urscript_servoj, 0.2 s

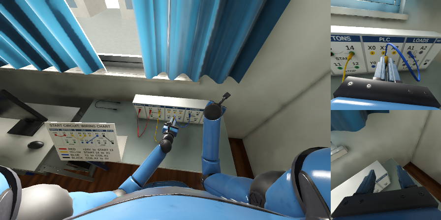R joints 3 5 129 -29 -86 -155, 542 -350 303, 63 -52 -58, -64 -77 0, 60. L joints -42 -2 97 129 30 48, 540 -84 162, 92 -31 -24, -34 -93 -10, 11. Torso joints 708. Base. Camera 105 -4 847, 61 -3 -79, -5 -100 0
servoj([0.0553, 0.0911, 2.2590, -0.5084, -1.5068, -2.7033]) # right
rq_move(93) # right
servoj([-0.7337, -0.0367, 1.6847, 2.2464, 0.5153, 0.8295]) # left
rq_move(226) # left
set_torso([0.708])
set_base([0.000, 0.000, 0.0000])

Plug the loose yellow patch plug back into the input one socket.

servoj([-0.7617, 0.0060, 1.7080, 2.3726, 0.7060, 0.7757]) # left
rq_move(255) # left
